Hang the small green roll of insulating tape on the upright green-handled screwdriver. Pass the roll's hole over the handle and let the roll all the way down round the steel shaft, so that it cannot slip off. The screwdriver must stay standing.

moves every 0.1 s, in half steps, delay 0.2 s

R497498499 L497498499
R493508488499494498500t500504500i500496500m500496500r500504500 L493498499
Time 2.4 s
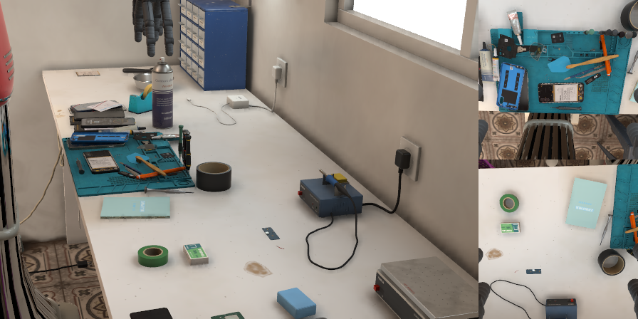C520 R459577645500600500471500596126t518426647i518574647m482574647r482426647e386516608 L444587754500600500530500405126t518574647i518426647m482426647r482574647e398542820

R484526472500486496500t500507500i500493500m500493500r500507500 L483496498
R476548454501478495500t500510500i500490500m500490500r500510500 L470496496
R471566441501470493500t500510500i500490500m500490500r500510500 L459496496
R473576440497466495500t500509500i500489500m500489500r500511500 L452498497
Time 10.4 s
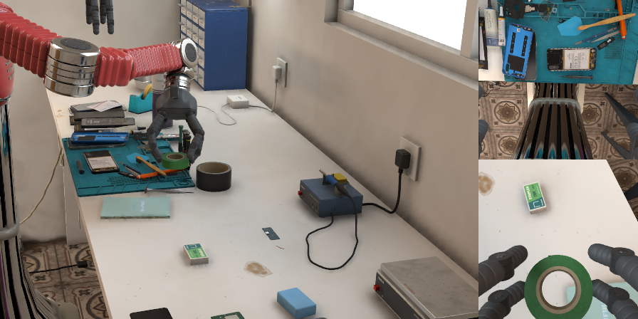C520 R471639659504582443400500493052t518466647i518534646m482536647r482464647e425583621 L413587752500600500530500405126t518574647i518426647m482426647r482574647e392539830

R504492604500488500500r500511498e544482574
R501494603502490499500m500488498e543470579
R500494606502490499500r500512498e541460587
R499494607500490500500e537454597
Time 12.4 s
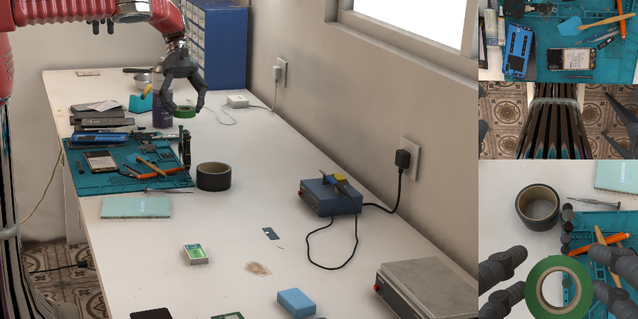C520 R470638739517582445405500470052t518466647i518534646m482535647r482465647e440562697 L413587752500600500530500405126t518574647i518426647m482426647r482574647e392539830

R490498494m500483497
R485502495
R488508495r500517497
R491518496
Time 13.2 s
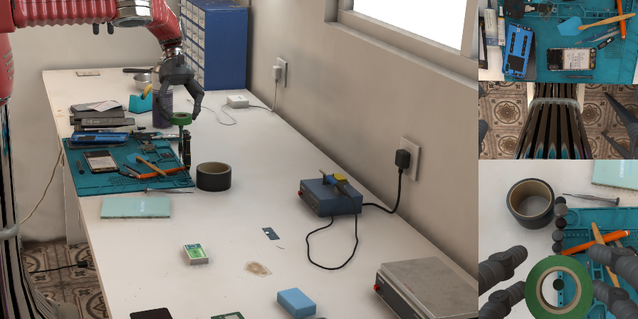C520 R468645738517582445405500470052t518466647i518534646m482535647r482465647e440566697 L413587752500600500530500405126t518574647i518426647m482426647r482574647e392539830

R497562499m500482496
R498560501502500499500m500481496
R497558499r500519496
R499550498
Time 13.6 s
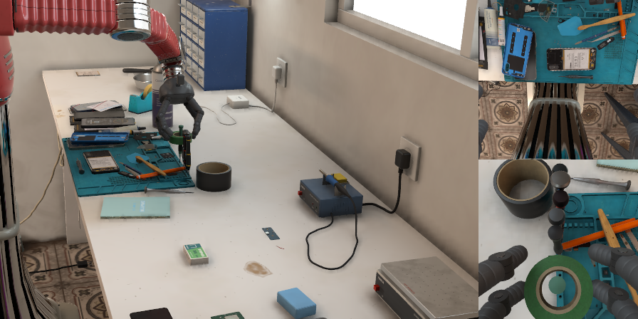C520 R467659738517582445404500470052t518466647i518534646m482535647r482465647e439575699 L413587752500600500530500405126t518574647i518426647m482426647r482574647e392539830

R497542499
R497532499
R497518499r500520496
R497510499m500480496
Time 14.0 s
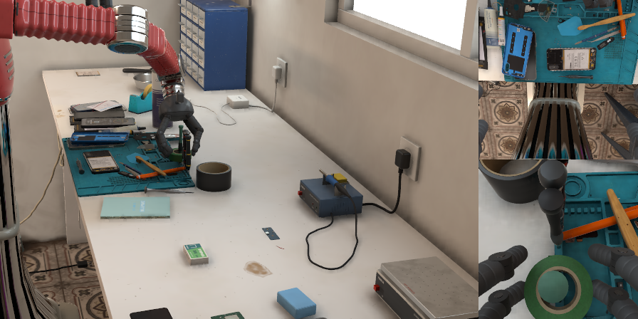C520 R467670738517582445404500470052t518466647i518534646m482535647r482465647e438581701 L413587752500600500530500405126t518574647i518426647m482426647r482574647e392539830

hold
R500498500
hold
Rm500480495r500521496
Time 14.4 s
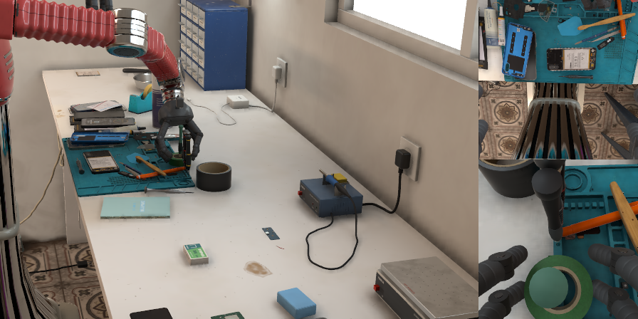C520 R467671738517582445404500470052t518466647i518534646m482535647r482465647e438582702 L413587752500600500530500405126t518574647i518426647m482426647r482574647e392539830

hold
Rt500497500i500503500m500482496r500518496
R497498499t500493500i500506500m500486497r500514497
Rt500490500i500510500m500491498r500510498
Rt500489500i500511500m500497499r500504499
R499494498t500489500i500512500m500503500r500498500
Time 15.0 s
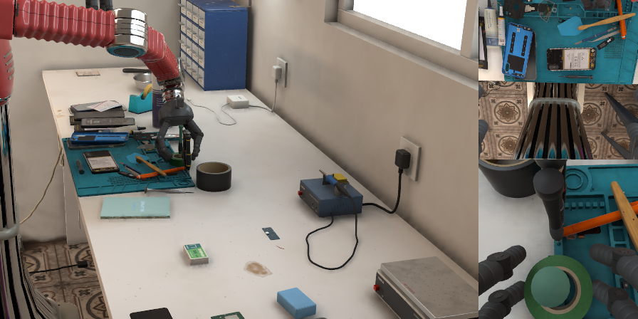C520 R467671738517582445404500470063t518460647i518539646m482535646r482464647e438583702 L413587752500600500530500405126t518574647i518426647m482426647r482574647e392539830

R500492500t500491500i500510500m500506500r500495500
R499480503i500506500m500509501r500492501
R495460507m500511500r500489500
R494436513m500511500r500489500
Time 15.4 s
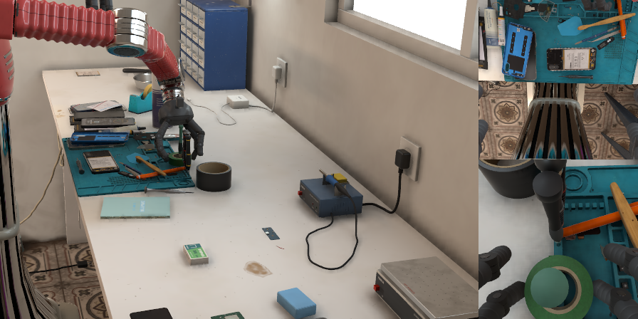C520 R467670738517582445405500470087t518448647i518551647m482541647r482460647e438581701 L413587752500600500530500405126t518574647i518426647m482426647r482574647e392539830

R493410516r500492500
R493394520r500495500
R491392521m500502500
R491396521
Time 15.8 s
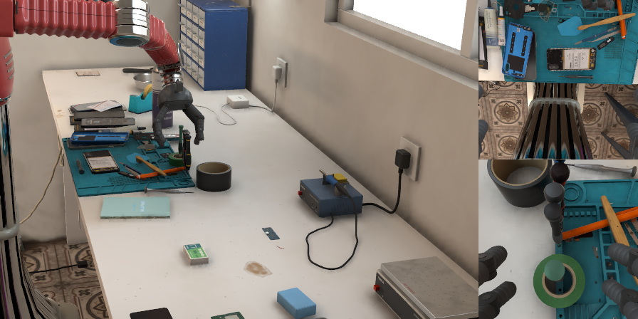C520 R467655741517582445405500470088t518448647i518551647m482550647r482450647e439571700 L413587752500600500530500405126t518574647i518426647m482426647r482574647e392539830

R493412516
R494436510e494454510
R496468505e494468510
Re498492504
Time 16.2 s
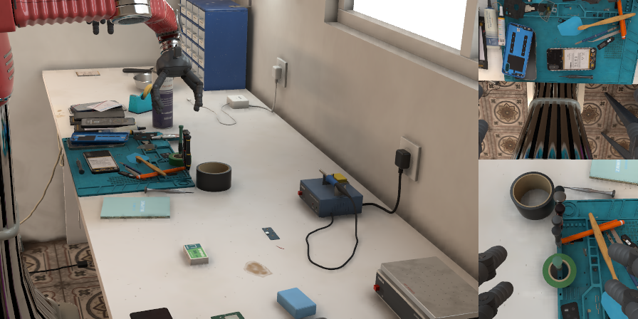C520 R465635745517582446405500470088t518448647i518551647m482551647r482449647e439560701 L413587752500600500530500405126t518574647i518426647m482426647r482574647e392539830

hold
hold
hold
hold
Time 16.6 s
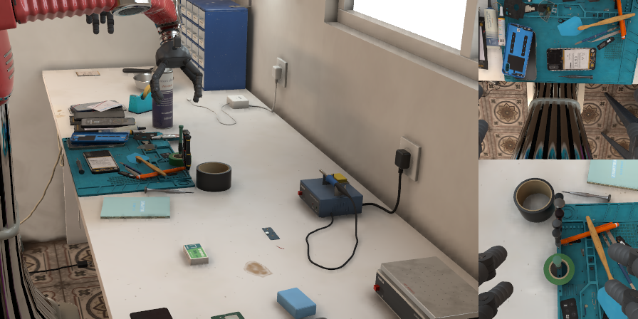C520 R465633746517582445404500470088t518448647i518551647m482551647r482449647e438559702 L413587752500600500530500405126t518574647i518426647m482426647r482574647e392539830

hold
hold
hold
hold
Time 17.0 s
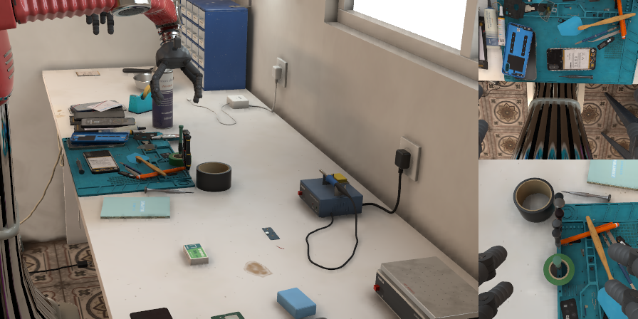C520 R465633746517582445404500470088t518448647i518551647m482551647r482449647e438559702 L413587752500600500530500405126t518574647i518426647m482426647r482574647e392539830

hold
hold
hold
hold
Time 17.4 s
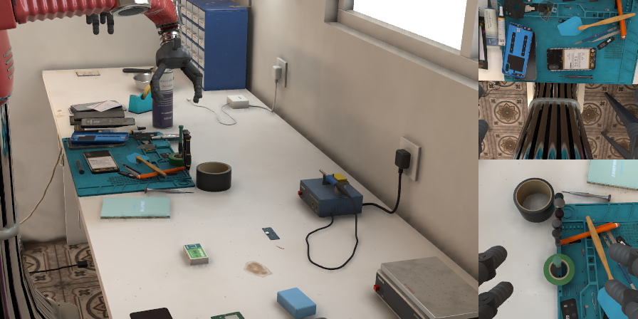C520 R465633746517582445404500470088t518448647i518551647m482551647r482449647e438559702 L413587752500600500530500405126t518574647i518426647m482426647r482574647e392539830

done
